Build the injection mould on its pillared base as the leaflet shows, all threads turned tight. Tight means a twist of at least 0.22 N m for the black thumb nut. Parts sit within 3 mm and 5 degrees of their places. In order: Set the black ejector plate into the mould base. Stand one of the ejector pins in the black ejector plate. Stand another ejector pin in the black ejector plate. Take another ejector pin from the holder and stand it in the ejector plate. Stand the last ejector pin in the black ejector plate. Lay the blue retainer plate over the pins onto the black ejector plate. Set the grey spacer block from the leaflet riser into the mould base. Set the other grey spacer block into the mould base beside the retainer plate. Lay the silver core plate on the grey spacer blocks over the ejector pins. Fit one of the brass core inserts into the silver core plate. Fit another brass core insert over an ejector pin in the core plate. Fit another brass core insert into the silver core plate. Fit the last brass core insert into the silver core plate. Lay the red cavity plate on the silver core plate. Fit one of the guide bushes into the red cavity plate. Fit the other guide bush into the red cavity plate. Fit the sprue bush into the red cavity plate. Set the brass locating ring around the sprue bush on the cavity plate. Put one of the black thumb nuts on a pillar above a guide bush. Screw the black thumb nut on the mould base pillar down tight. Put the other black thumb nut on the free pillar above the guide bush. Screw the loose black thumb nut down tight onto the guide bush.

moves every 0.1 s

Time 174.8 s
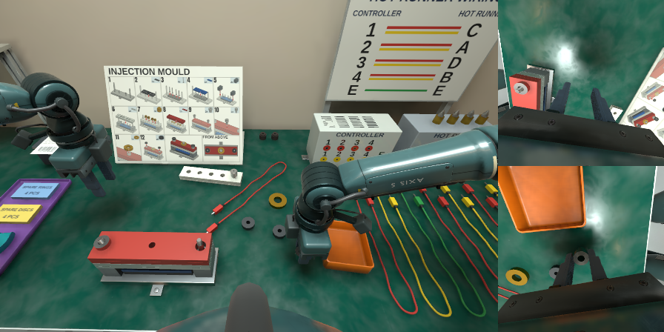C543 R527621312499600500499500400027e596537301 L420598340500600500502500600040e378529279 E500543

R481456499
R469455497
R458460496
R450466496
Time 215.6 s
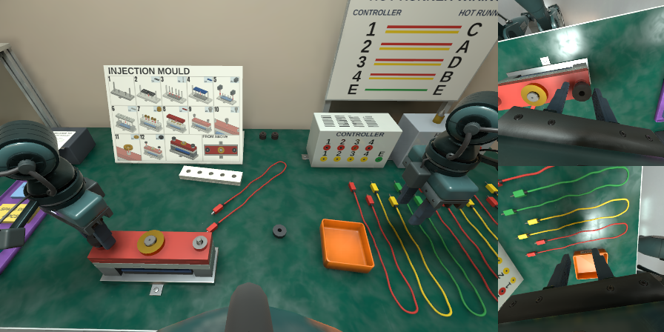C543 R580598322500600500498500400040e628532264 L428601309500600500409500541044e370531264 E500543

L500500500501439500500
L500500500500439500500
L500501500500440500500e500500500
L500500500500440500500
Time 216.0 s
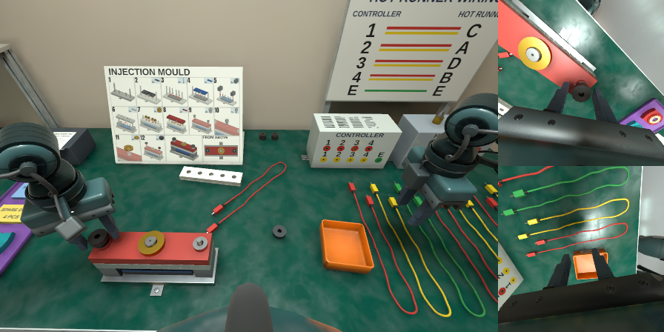C543 R580598322500600500498500400040e628532265 L428602309500600500415500447044e370531264 E500543

L500499500500439500500
L500500499500439500500e500500500
L500501500501439500500
L500500500501439500500
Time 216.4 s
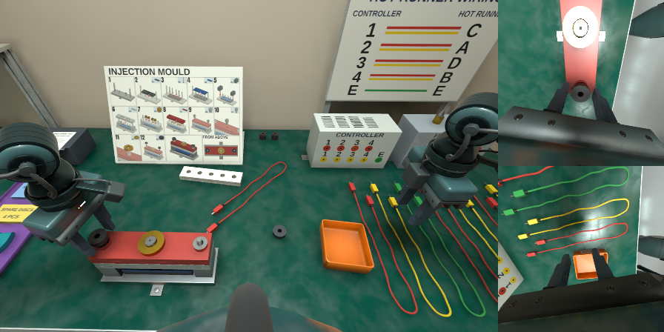C543 R580598322500600500498500400040e628532264 L429602309500600501487501401044e370531264 E500543

L500500500500443500500e500499500
L500500500500464500500
L500500501500486500460
L500500500500498500460
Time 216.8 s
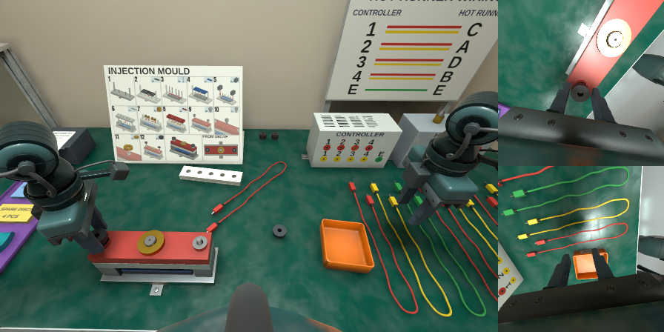C543 R580598322500600500498500400040e628532264 L428602309500600500530500405039e370530264 E500543

L500500500500500500461
hold
L500500499500504500500
L500500499499525500500
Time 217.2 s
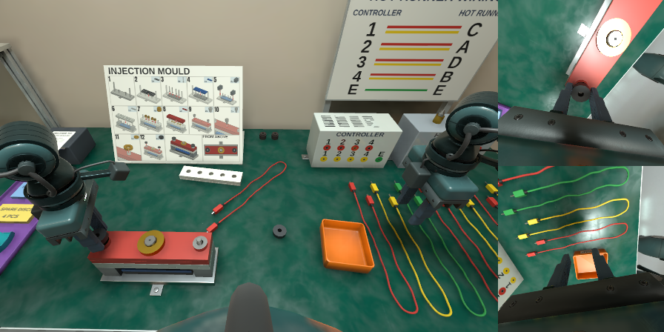C543 R580598322500600500498500400040e628532264 L428602310500600501525500403032e370531264 E500543

L500500499499547500500
L500500499499558500500e500497500
L500500499499560500500
L500500500499561500500
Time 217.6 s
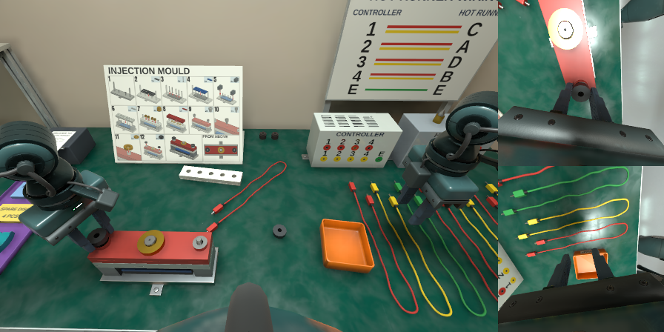C543 R580598322500600500498500400040e628532264 L428602309500600500446501416032e370530264 E500543

L500500500499561500500
L500500500500561501500e501498502
L501500500500561501500
L501500500500561500500
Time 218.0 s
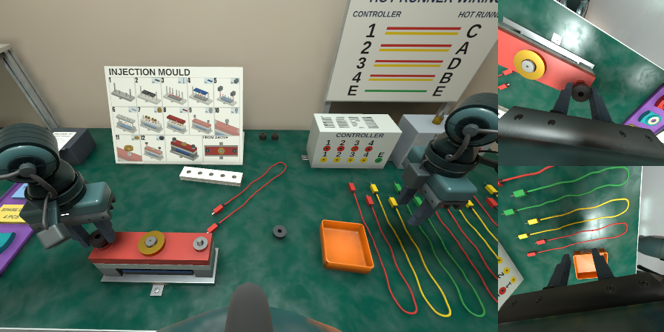C543 R580599322500600500498500400040e628532265 L428602309500600500401500488032e370531264 E500543

L501500500500561500500
L501500500500561500500e501498501
L501500500500561500500
L502500500500561500500
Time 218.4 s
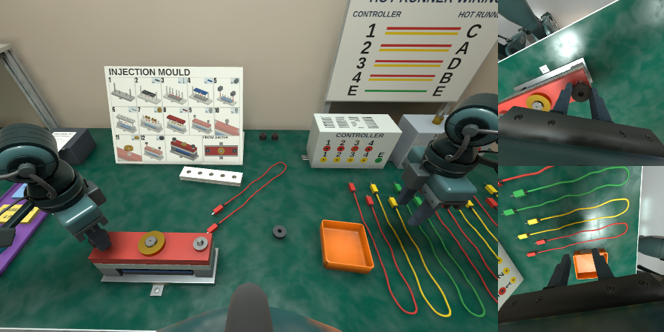C543 R580599322500600500498500400040e628532265 L428603309500600500427500569032e370531264 E500543

L502500500500561500500
L502500500500561500500e501497501
L502500500500561500500
L502500500500561500500
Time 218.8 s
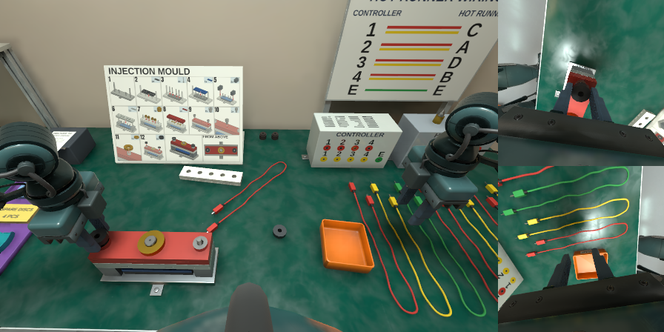C543 R580598322500600500498500400040e628532264 L428602310500600500506500600032e370530264 E500543

L502500499499561500500
L502500499499561500500
L502500499499561500500e501498502
L502500499499561500500
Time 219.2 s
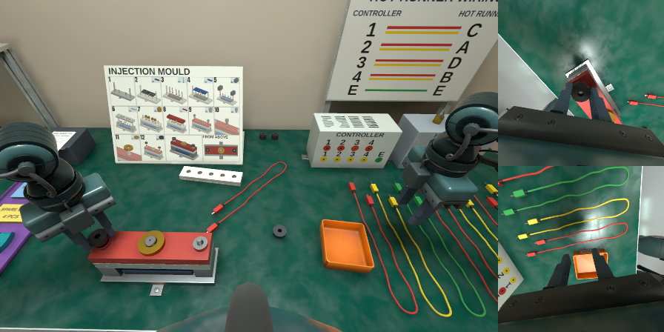C543 R580598322500600500498500400040e628532264 L428602310500600501580499559032e370531264 E500543

L502500499499561500500
L502500498499561501500e501497502
L502500498499561501500
L501500498499561501500
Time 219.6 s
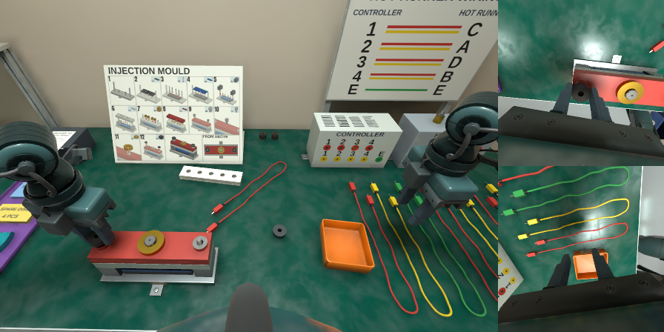C543 R580598322500600500498500400040e628532264 L428602310500600500599500487032e370530264 E500543

L501500498499557500500
L501500498500536500500
L501500499500514500500
hold
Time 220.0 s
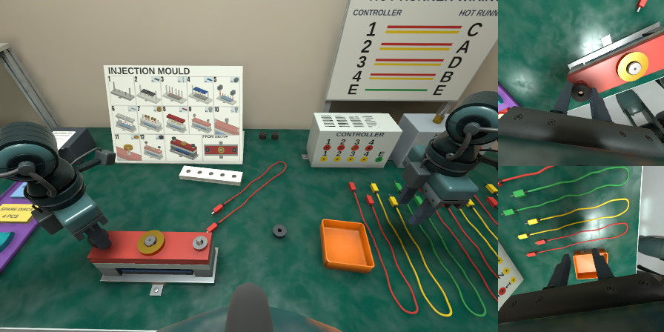C543 R580598322500600500498500400040e628532264 L428602310501600500578500437032e370531264 E500543

hold
L501500499500500500512
hold
L500500499
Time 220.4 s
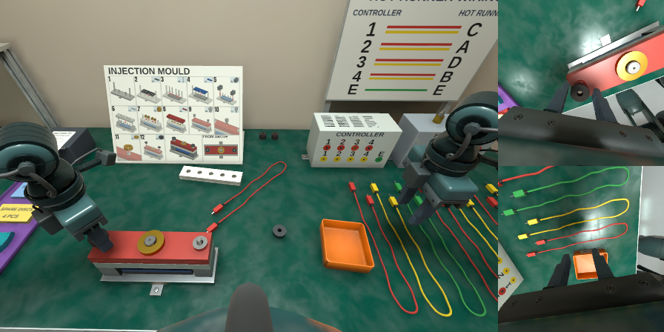C543 R580598322500600500498500400040e628532264 L429602309501600500578500437044e370531264 E500543

hold
L500500500500496500500
L500500500500475500500e501495501
L500500500500453500500
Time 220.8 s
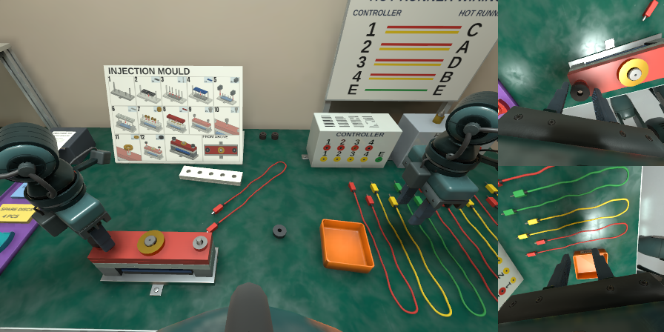C543 R580598322500600500498500400040e628532264 L429602309500600500586500449044e370530264 E500543

L500499500500442500500
L500500500500440500500
L500500500500439500500
L500500500500439500500e500498500
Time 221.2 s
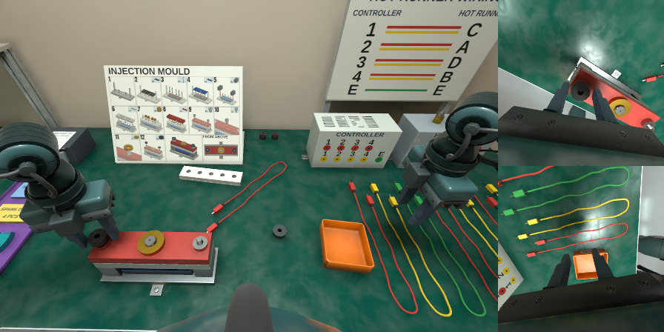C543 R580598322500600500498500400040e628532264 L429602309500600500591500541044e370531264 E500543

L500500500500439500500
L500500500500440500500
L500500500500440500500
L500500500501439500500e500499500
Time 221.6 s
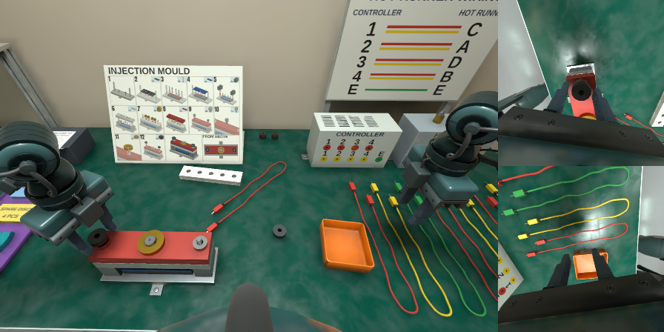C543 R580598322500600500498500400040e628532264 L429602309500600500527500596044e371531265 E500543

L500500500501439500500
L500500500501439500500
L500500500500439500500
L500500500500440500500e500498500
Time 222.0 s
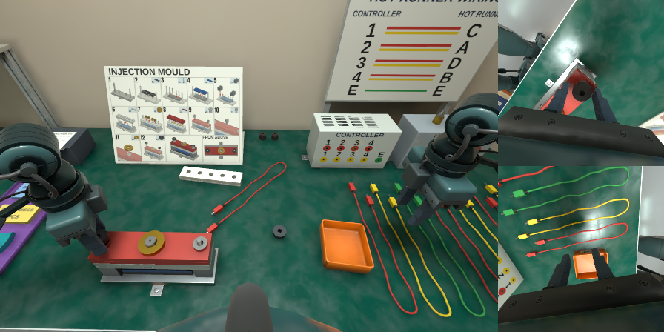C543 R580598322500600500498500400040e628532264 L429602309500600500443500582044e370531265 E500543

L500500500500440500500
L500500500501439500500
L500500500501439500500
L500500500500440500500e500497500
